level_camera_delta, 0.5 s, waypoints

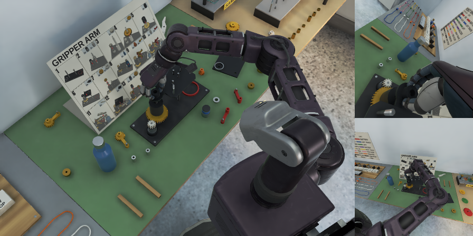R -70 845 620, 0 100 8, -82 5 -57, 20, tips 13 22 105, 20 54 105, 5 54 105, -8 36 47, -18 35 42. Base. Camera 1022, 0 85 53, 100 0 0

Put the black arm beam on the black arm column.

R500508500500500500485t503525491i498487496m500489496r500499500l500500500 B500500500
